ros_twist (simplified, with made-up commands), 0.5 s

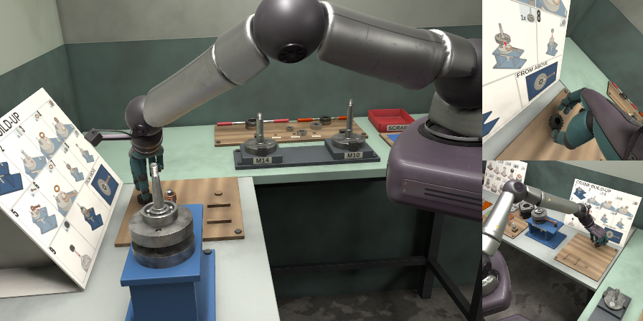R 671 198 37, 0 0 -100, 78 -63 0, 40, tips 15 20 125, 23 74 126, 6 74 125, -10 40 66, -21 39 59. Base. Camera -17 837 491, 50 -77 -40, -84 -53 -4

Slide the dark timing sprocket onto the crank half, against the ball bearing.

twist: {linear: {x: 0.001, y: -0.001, z: -0.018}, angular: {x: 0.00, y: 0.00, z: 0.00}}
gripper: {position: 0.026}
thumb: {thumb_x: 0.000, thumb_y: 0.018, thumb_z: 0.000}
index: {index_x: 0.000, index_y: -0.016, index_z: 0.000}
middle: {middle_x: 0.000, middle_y: -0.014, middle_z: 0.000}
ring: {ring_x: 0.000, ring_y: 0.000, ring_z: 0.000}
little: {little_x: 0.000, little_y: 0.000, little_z: 0.000}
cmd_vel: {linear: {x: 0.000, y: 0.000}, angular: {z: 0.000}}
